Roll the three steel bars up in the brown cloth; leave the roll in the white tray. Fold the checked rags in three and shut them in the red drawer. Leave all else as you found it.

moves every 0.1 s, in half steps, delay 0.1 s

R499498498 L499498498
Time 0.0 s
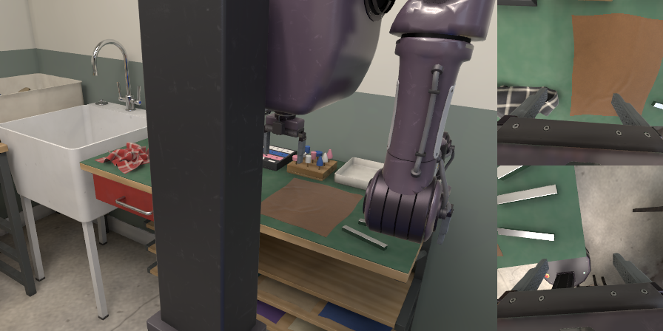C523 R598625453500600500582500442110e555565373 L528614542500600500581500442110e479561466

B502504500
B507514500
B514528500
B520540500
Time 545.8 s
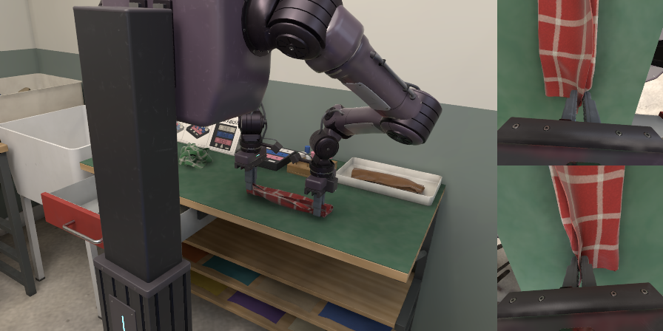C523 R553643508502600503555496584005e579551440 L504638538502600504445504417010e434545550

R499468503498500501500 L502478504
R500464504e507482514 L505472506
R500462504498500501500e513474518 L504468507498500501500e513474513
R502458504498500501500e516468519 L504466507e518464518
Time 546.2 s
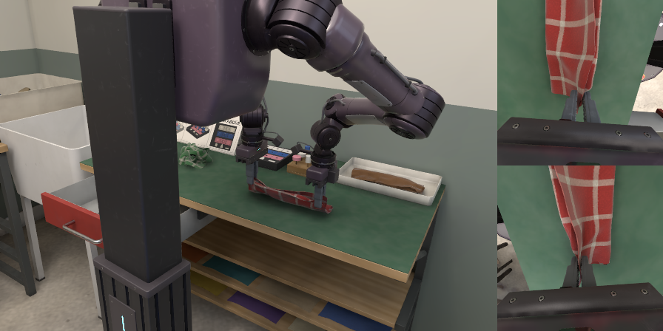C523 R554636509502600502555497584004e581548441 L505633539502600502445503417010e434544551

R501458502e514464520 L504464507499500503500e517462516
R501456502498500501500e513462518 L503462505e516460514
R501456502e513462518 L504458503498500501500e514458515
R501456502498500501500e513462518 L504456503e512458514
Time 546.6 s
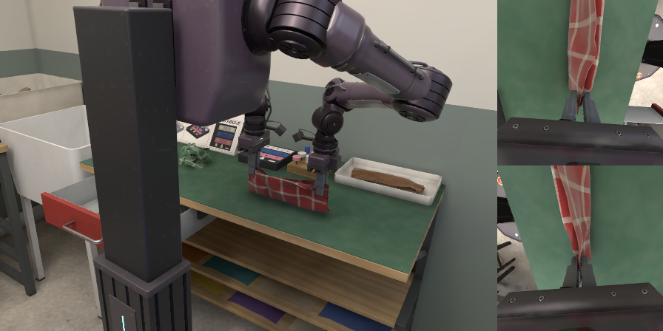C523 R554626510501600501555498583004e585539445 L506624541501600501445501416010e437533556

R501458502e512462516 L503460505498500501500e512458512
R501464502498500501500e509464513 L500466504e512460510
R500474500e506470513 L501474502e510470506
R499482498e504480509 L500484500e508480503
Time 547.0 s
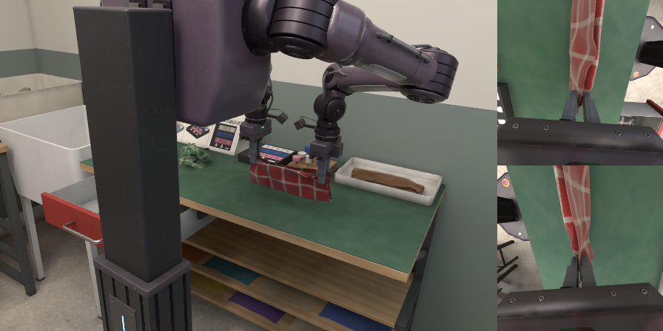C523 R555619510500600500555499584004e587532447 L507617542500600500445501416010e439526558

Re501490506 L499492498
L499496498
R497498499
hold
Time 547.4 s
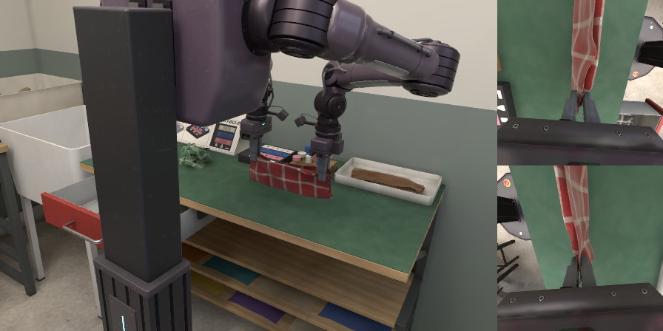C523 R555617510500600500555500583004e588529448 L507615542500600500445500416010e439523558

hold
hold
hold
hold
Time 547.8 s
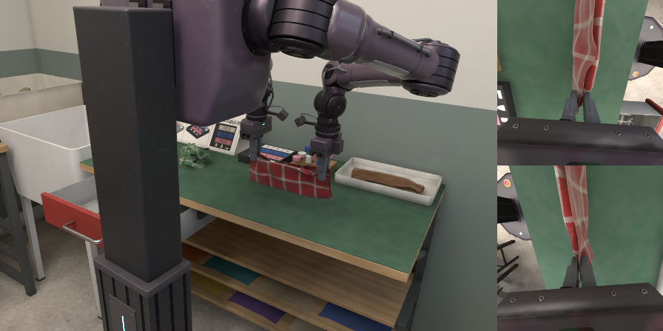C523 R555617510500600500555500583004e588529448 L507615542500600500445500416010e439523558

hold
hold
hold
hold
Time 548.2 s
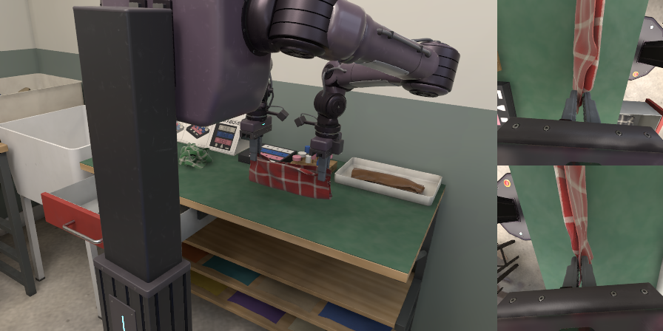C523 R555617510500600500555500583004e588529448 L507615542500600500445500416010e439523558

hold
B499503500
B496509500
B493516500
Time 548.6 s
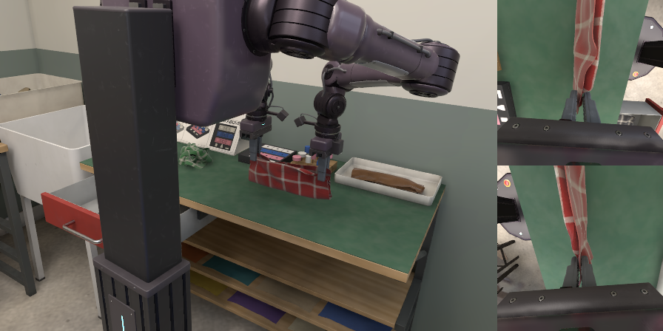C523 R554617511500600500555500583004e587529448 L507615542500600500445500416010e439523558

B489524500
B486531500
B484537499
B482542499
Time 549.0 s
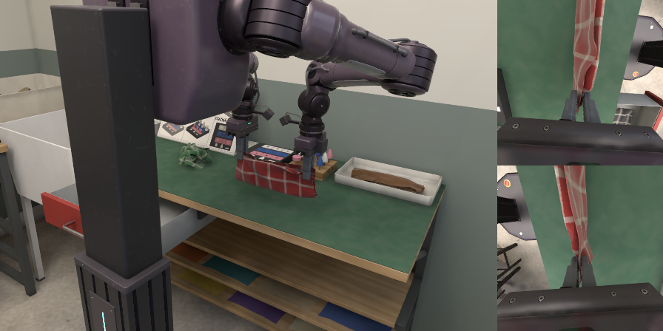C523 R539617513500600500555500583004e572529451 L492615545500600500445500416010e423523562

B479548500
B477552500
B475556500
B474559499
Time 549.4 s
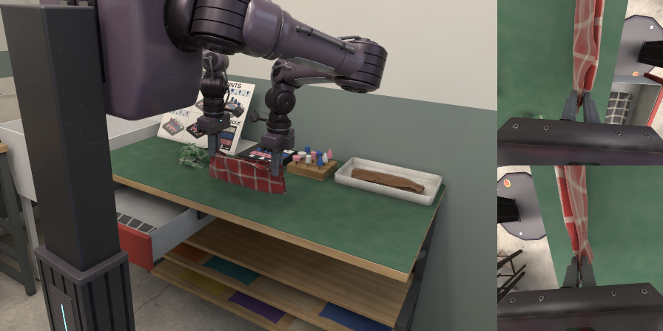C523 R519617518500600500555500583004e555529455 L471615550500600500445500417010e406523565

B473562499
B473563500
B472563500
B472563500
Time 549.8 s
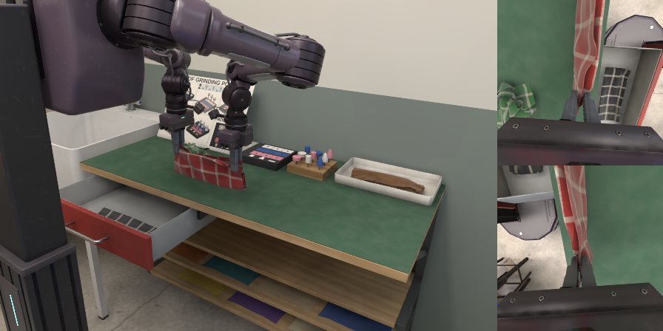C523 R489617524500600500555500583004e526529461 L441615556500600500445500417010e377523572

B473562499
B474560499
B475557500
B477553500
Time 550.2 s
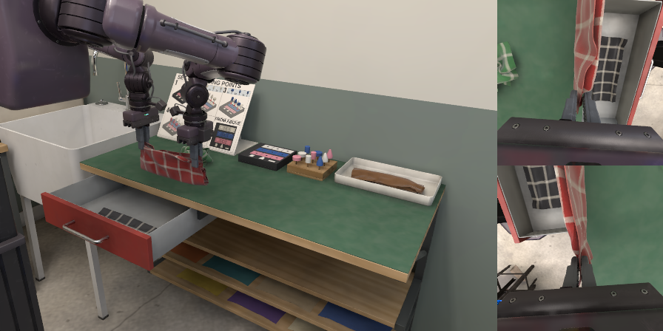C523 R456617531501600500555500583004e489529468 L409615563500600500445500417010e341523579

B479549500
B480544499
B483538499
B486532500
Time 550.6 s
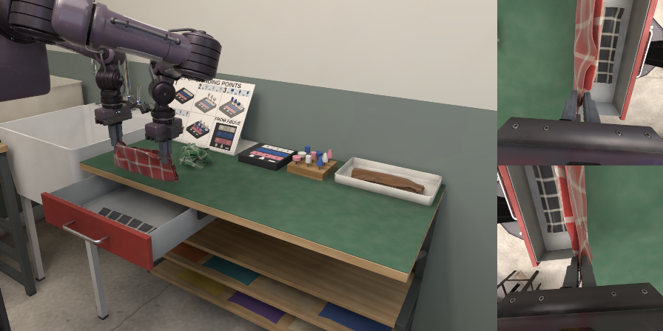C523 R437617535501600500556500583004e472529472 L390615567500600500445500417010e325523583

B489526500
B492519500
B495512500
hold
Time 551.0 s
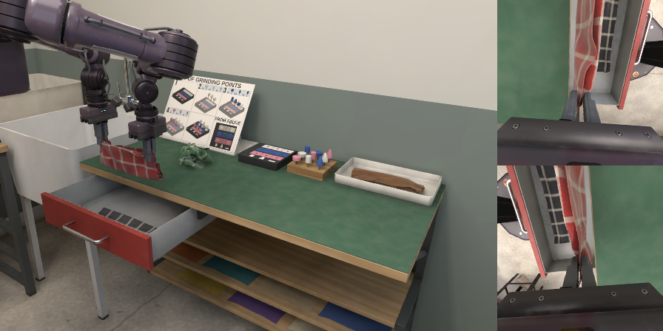C523 R426617538501600500556500583004e460529475 L378615570500600500445500417010e312523586

hold
hold
B500501500
hold
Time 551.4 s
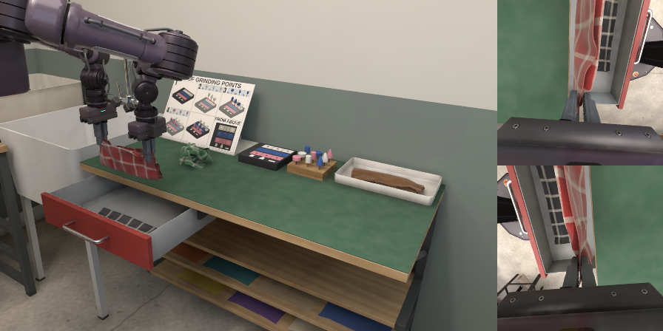C523 R426617537500600500556500583004e458529475 L379615569500600500445500417010e311523586

hold
hold
hold
hold
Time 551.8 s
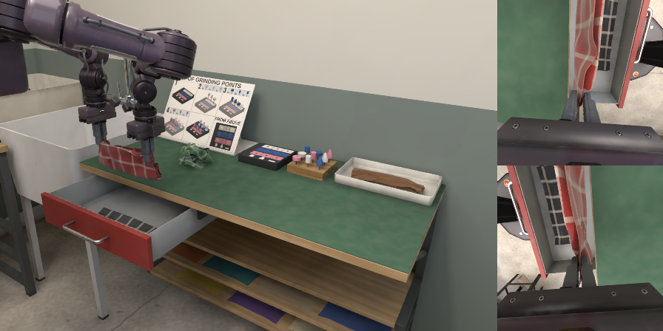C523 R425617538501600500556500583004e458529475 L378615570500600500445500417010e310523586

hold
hold
hold
R498508496 L498508496
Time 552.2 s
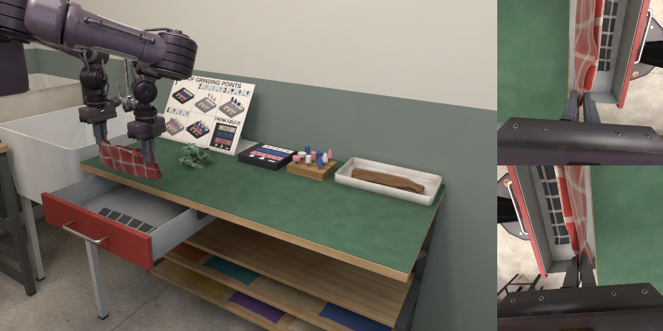C523 R426617538500600500556500583004e458529475 L378615570500600500445500417010e310523586

R500520496502500499500e500498504 L500520496502500499500e512500496
R504538494504498498500e499496503 L504536494504498498500e521498498
R506552490e497508499 L507548492
R507566488504498498500 L508560489503498496500
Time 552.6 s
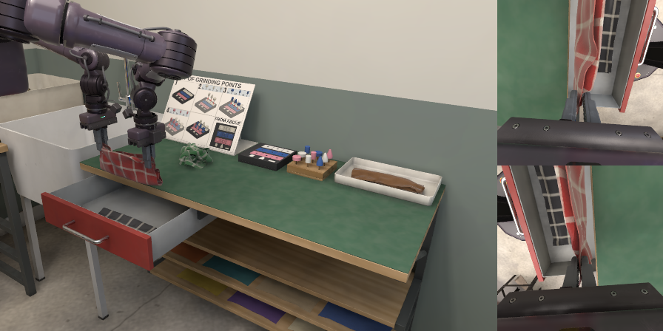C523 R426624537501600501555498584004e458529475 L379622569501600502445502416010e312523586

R508570489505496497500 L507566488504498496500
R507568492505498497500e488538490 L505564491505498497500
R504564496505498497500 L502560495504498498500
R503560501 L502556499504500498500
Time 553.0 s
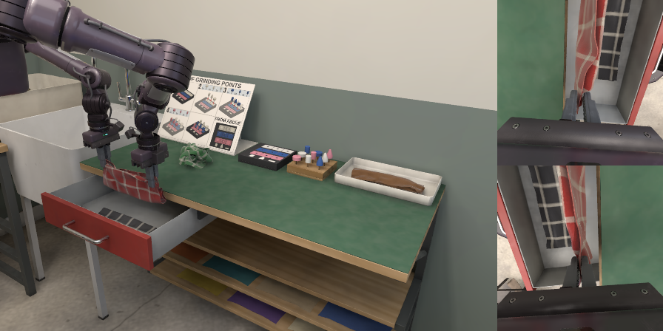C523 R428641535503600505553495585004e456537473 L380638567502600505447505415010e317532583

R504556504504500498500 L503552501503500496500
R503552505504500498500 L501550502503500496500
R502550504504500498500 L498548501504500498500
R500544500 L498542496504500498500
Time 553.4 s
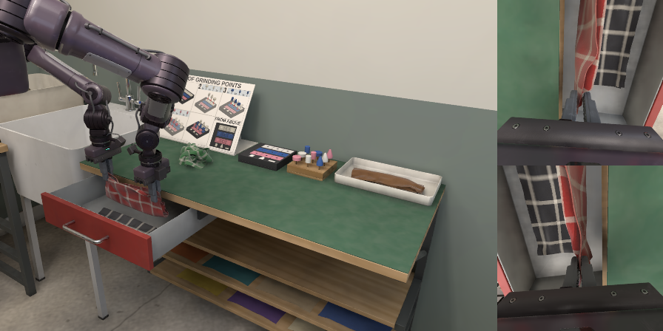C523 R429652536504600507553493585004e453542474 L381648567504600506447507416010e318537580

R496538497504500498500 L494536492
R494528492 L491530487503500496500
R491520487504500498500 L488524481
R488516484 L485522478502500499500
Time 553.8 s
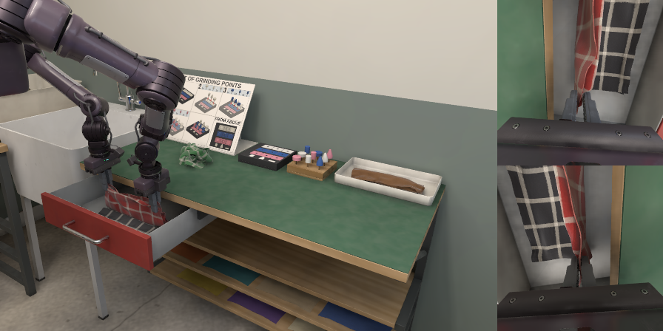C523 R429660536505600508553491584004e450546474 L380656566505600508447510416010e319542578

R486516480502500499500 L484520477502500499500
R488514479 L484520477
R488514479501500497500 L484520477502500499500
R488514479 L483520475
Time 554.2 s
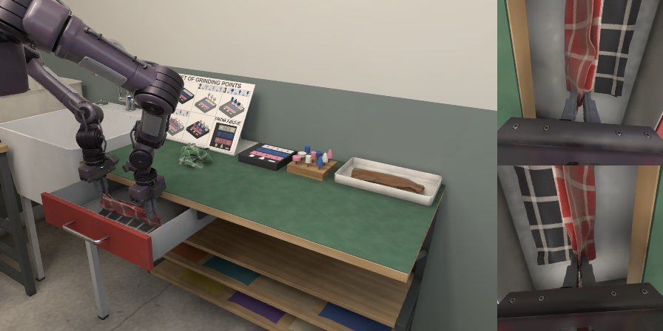C523 R426664531506599509553489584004e450548471 L376662560506599510447511416010e317546576

R486514480502500499500 L483518475502500499500
R488514479e499504498 L483518475
R487514478 L484518477
R486512480 L487518478
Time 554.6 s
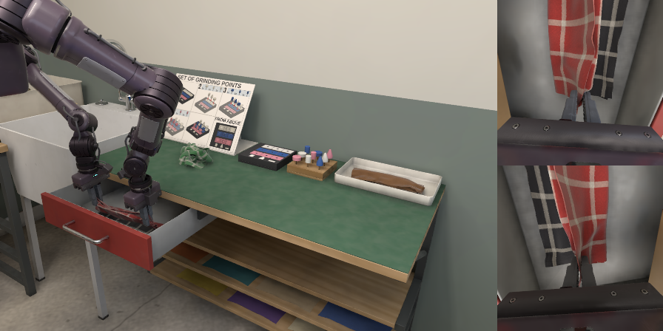C523 R423667527506599510553488584004e450549470 L373666555506599510447512416010e316548575

R486514480 L487518478
R488512484502500499500 L486516480
R490510485 L488512484
R492508488 L488510486
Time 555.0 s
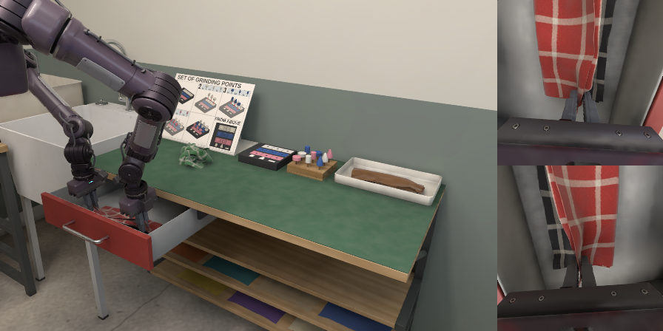C523 R421670523506599511553488584004e449551469 L371669551506599510448512416010e316551573

R495504494 L493506490
hold
R498500496
hold
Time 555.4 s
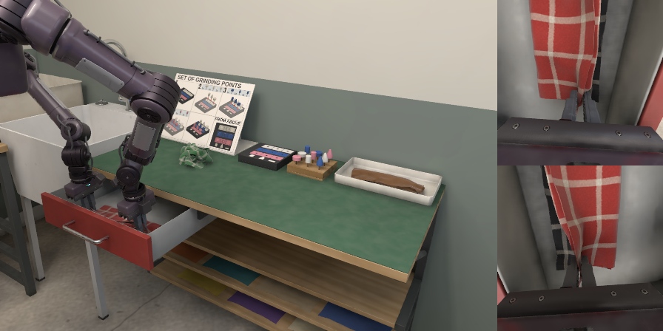C523 R420671522506599511553487584004e449551468 L370671549506599510448512416010e315552572

R499498498
hold
hold
hold
R500498500
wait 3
R498498496
L496500497
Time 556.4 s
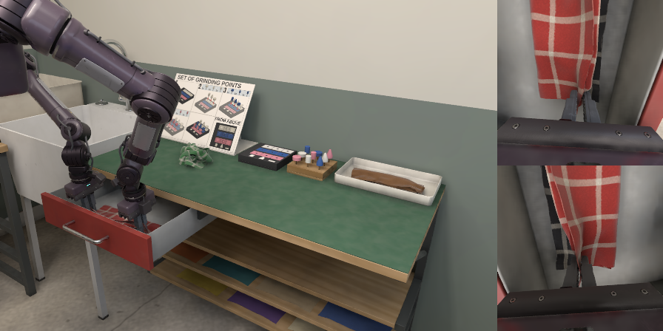C523 R420671522506599511553488584004e449551468 L370671550506599510448512416010e315552572

R497498495 L496498496
R495498494500500500510 L495498494502500499506
R495498494500500500504 L497498495
R497498495500500500509 L497500495500500500510
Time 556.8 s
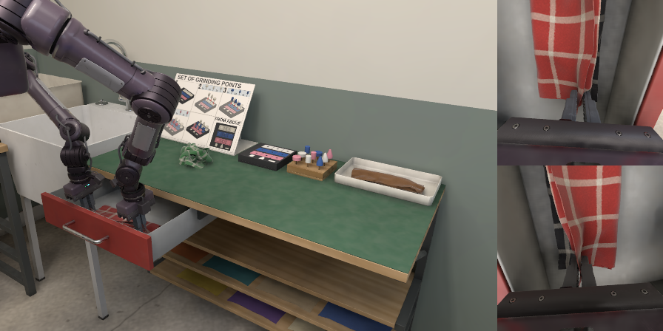C523 R420671521506599511553488584004e449551467 L369671549506599511448513416010e315552572

R498498496 L498500496500500500504
L497498499
L497498499
hold
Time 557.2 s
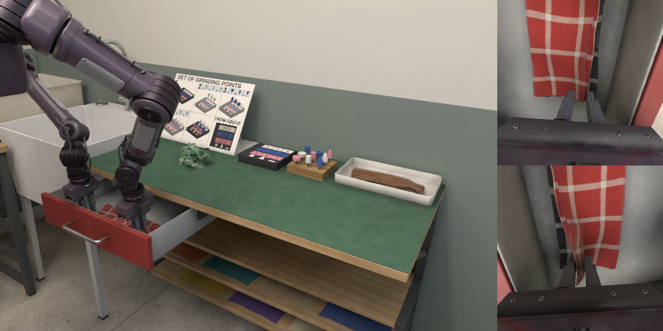C523 R420671521506599511553488584013e450551467 L369671548506599511448513416020e315552572

hold
R498498496500500500506 L499498498500500500506
hold
R496498497500500500504 L499498498499500498509
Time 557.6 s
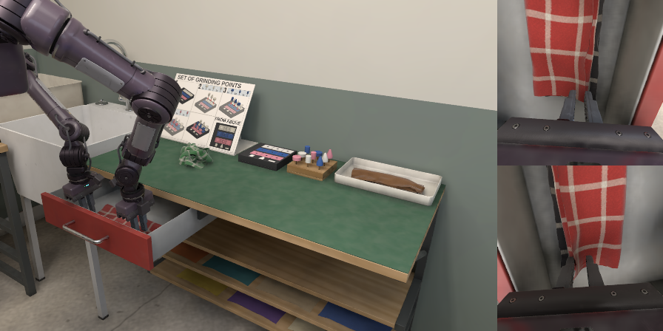C523 R419671520506599511553488584019e450551467 L369671548506599511448513416014e315552572

R496498496 L496498497
R496496491 L492498497498502501500
R496496487498500501500 L491496495
R497496484 L491496495498500501500
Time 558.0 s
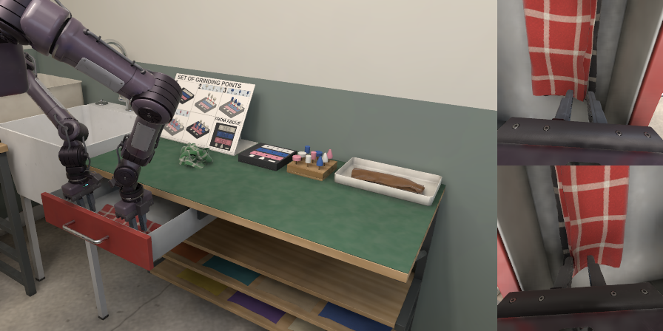C523 R419671519506599510553488584023e450551466 L368670548506599510447512416023e314552572

R494496483498500501500 L490496494496500502500e504494503
R494494483496500502500 L488492495
R497488486496500502500 L490486498498500501500
R499478489496500502500 L491480500497498504500
